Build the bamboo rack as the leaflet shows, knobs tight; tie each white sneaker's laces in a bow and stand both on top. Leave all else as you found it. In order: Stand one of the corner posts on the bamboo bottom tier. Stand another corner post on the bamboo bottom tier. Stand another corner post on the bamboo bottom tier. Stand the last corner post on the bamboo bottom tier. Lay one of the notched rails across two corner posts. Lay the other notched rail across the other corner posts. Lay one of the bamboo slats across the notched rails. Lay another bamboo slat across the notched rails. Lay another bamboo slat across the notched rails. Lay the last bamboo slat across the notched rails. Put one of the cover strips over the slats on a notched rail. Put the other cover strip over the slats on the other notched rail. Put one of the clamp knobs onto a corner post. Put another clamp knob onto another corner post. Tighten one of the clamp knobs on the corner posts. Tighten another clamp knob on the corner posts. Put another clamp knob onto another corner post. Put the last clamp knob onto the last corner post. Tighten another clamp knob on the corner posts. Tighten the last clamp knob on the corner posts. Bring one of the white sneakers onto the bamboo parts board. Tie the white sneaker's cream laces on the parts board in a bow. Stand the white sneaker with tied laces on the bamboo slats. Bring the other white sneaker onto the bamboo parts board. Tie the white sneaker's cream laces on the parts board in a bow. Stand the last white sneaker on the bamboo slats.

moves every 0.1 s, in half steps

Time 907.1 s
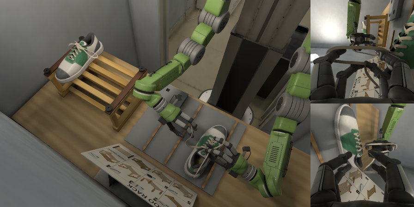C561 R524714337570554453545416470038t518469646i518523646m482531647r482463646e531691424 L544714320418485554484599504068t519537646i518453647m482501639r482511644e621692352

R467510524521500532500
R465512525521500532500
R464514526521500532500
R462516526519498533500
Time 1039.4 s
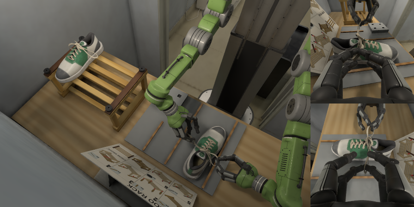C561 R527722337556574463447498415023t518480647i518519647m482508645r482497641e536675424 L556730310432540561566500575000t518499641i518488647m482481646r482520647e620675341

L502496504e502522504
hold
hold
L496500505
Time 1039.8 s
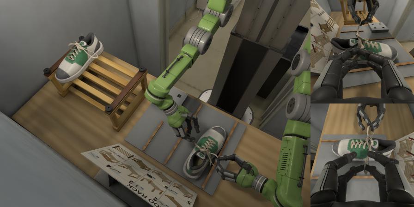C561 R527722337556574463447498415023t518480647i518519647m482508645r482497641e536675424 L556730310432541560566500575000t518499641i518488647m482481646r482520647e620675341

L492498506
L491498509
L489498510
L489498510
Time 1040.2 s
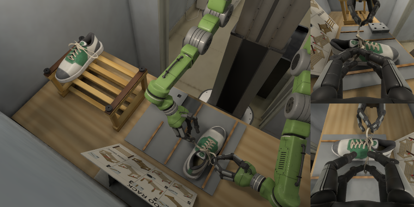C561 R527722337556574463447498415023t518480647i518519647m482508645r482497641e536675424 L554730311432541560566500575000t518499641i518488647m482481646r482520647e619675342

L490496507
hold
hold
hold
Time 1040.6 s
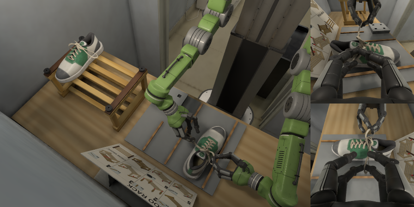C561 R527722337556574463447498415023t518480647i518519647m482508645r482497641e536675424 L553730312432541560566500575000t518499641i518488647m482481646r482520647e619675343

R503496501499500498500e498498496 L512492501499498498500e508524512
R507494501498500496500e499500498 L523486497498494496500
R509494500497500495500 L529482499496492497500
R509492500495500494500 L525476501496492497500
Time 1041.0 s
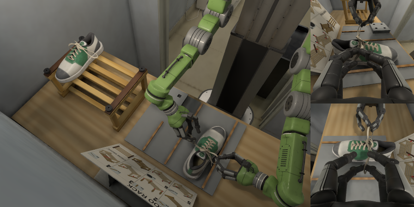C561 R528721336557573462447498415023t518480647i518519647m482508645r482497641e536675424 L556728311430543557563500577000t518499641i518488647m482481646r482520647e622678346

R509494500495500494500 L516476510497494495500
R506494499495500496500 L509472513496494493500
R506494499497500495500 L503472519495494494500
R508494498497500495500 L502472521495496494500
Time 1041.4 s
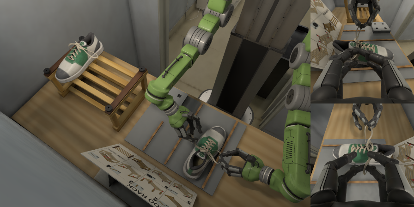C561 R530720336560569460447497415023t518480647i518519647m482508645r482497641e536675425 L559723313429547553560500580000t518499641i518488647m482481646r482520647e625679354

R508494498497500495500 L500472522497496495500
R509494500495500496500 L501472520497496495500
R509494500495500496500 L501472520497494495500
R508494498495500496500 L501474520495496496500
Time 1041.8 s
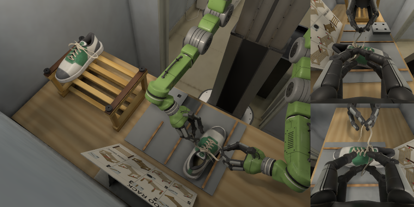C561 R532719335563566458447497416023t518480647i518519647m482508645r482497641e537675425 L559717317430553548556500583000t518499641i518488647m482481646r482520647e626678361

R504496500498500496500 L500484513496498497500
L501494506
hold
L501500502
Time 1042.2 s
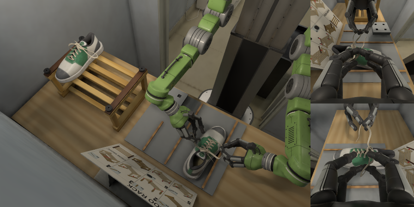C561 R532718335564565458447497416023t518480647i518519647m482508645r482497641e536675425 L559715318430555546555501583000t518499641i518488647m482481646r482520647e627678363

hold
hold
R512498505500508500500
R521498505503514501500
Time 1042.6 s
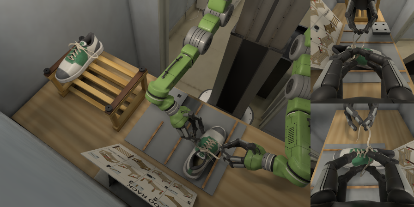C561 R533718335563565456445498417023t518480647i518519647m482508645r482497641e537676426 L559715318430554546555501583000t518499641i518488647m482481646r482520647e627678363

R524498508503518501500
R524496508503518501500e524514528
R525498505503516501500
R523498501503514501500
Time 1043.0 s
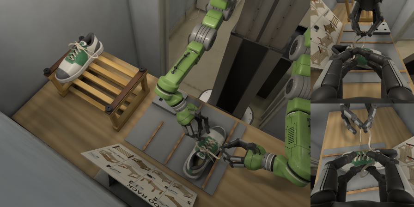C561 R537718335557566451436499423023t518480647i518519647m482508645r482497641e543678432 L559715318430554546555501583000t518499641i518488647m482481646r482520647e627678363

R521500498503512501500
R522500495502510499500
R520502492500508500500
R518502491
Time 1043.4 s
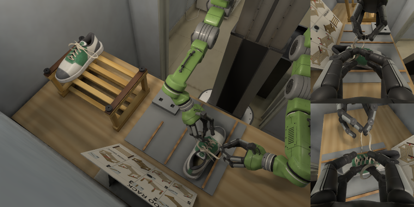C561 R542718334553567448430500429023t518480647i518519647m482508645r482497641e546679435 L559715318430554546555501583000t518499641i518488647m482481646r482520647e627678363

R511502494500502500500
hold
hold
hold
Rt500521495i500485495
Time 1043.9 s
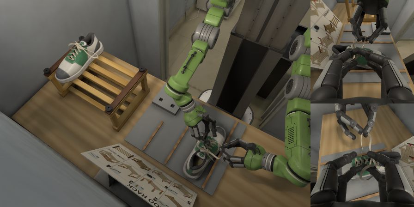C561 R543719333552567447428500430023t518480647i518519647m482508645r482497641e546679435 L559715318430554546555501583000t518499641i518488647m482481646r482520647e627678363

Rt500523494i500483494
Rt500519494i500483493
Rt500509496i500486494
hold
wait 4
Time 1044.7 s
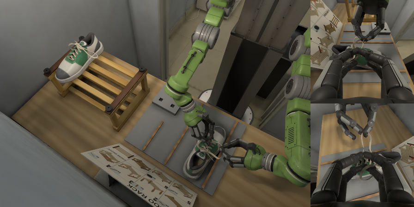C561 R543719333552567447428500430000t518497643i518509644m482508645r482497641e546679435 L559715318430554546555501583000t518499641i518488647m482481646r482520647e627678363

Lt500517505i500497499
Lt500517506i500496500
hold
Lr500499500
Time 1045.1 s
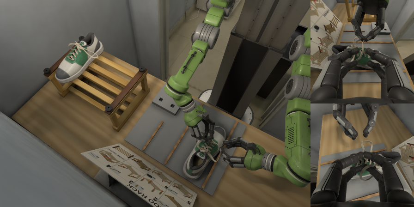C561 R543719333552567447428500430000t518497643i518509644m482508645r482497641e546679435 L559715318430554546555501583014t518515647i518485647m482481646r482520647e627678363

hold
Li500499500
hold
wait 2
L494500505496502493500
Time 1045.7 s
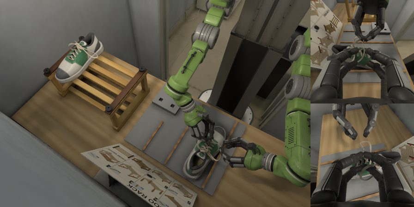C561 R543719333552567447428500430000t518497643i518509644m482508645r482497641e546679435 L559715318430554546555501583016t518516647i518484647m482481646r482520647e627678363

L487502509492506488500
L483504511490508485500
L483504511490506485500
L483504511488506486500
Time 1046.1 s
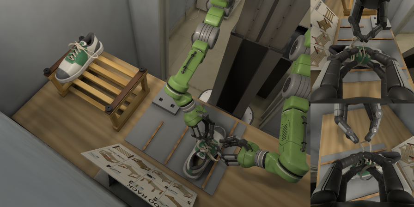C561 R543719333552567447428500430000t518497643i518509644m482508645r482497641e546679435 L556717320438564545559500581016t518516647i518484647m482481646r482520647e624677363

L485504510488508486500
L485502510488508486500
L485502510491506487500
L490502507494504492500
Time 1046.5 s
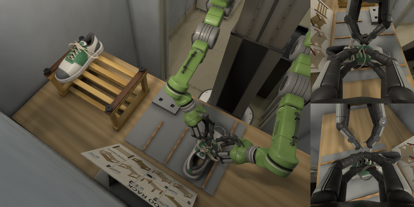C561 R543719333552567447428500430000t518497643i518509644m482508645r482497641e546679435 L553718322447573543563500577016t518516647i518484647m482481646r482520647e621676364

hold
hold
hold
L504502507498494496500
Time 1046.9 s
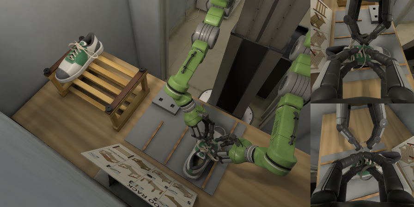C561 R543719333552567447428500430000t518497643i518509644m482508645r482497641e546679435 L552718322448574542564501577016t518516647i518484647m482481646r482520647e620676364

L504506512496488493500
L502504512
L501500506
hold
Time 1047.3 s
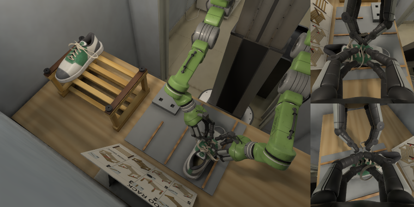C561 R543719333552567447428500430000t518497643i518509643m482508645r482497641e546679435 L553719324448576539560500580016t518516647i518484647m482481646r482520647e621678367

hold
hold
hold
Lt500480493i500517493
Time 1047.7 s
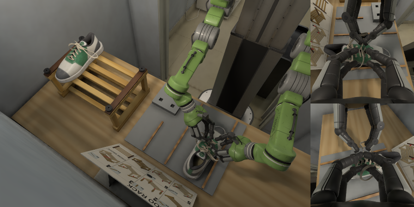C561 R543719333552567447428500430000t518497643i518509644m482508645r482497641e546679435 L553719323448576539560500580016t518516647i518484647m482481646r482520647e621678367

hold
Li500516493
Li500514493
hold
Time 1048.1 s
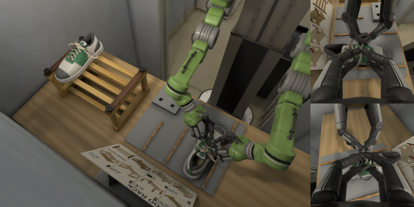C561 R543719333552567447428500430000t518497643i518509644m482508645r482497641e546679435 L553719323448576539560500580000t518505644i518490644m482481646r482520647e621678367

hold
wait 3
Rt500483503i500511503
hold
L501498502
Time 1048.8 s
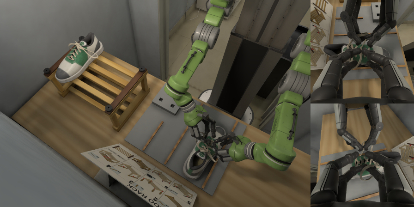C561 R543719333552567447428500430017t518483646i518516646m482508645r482497641e546679435 L553719323448576539560500580000t518505644i518490644m482481646r482520647e621678367

hold
hold
hold
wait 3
R489498506499496498500 L505502493
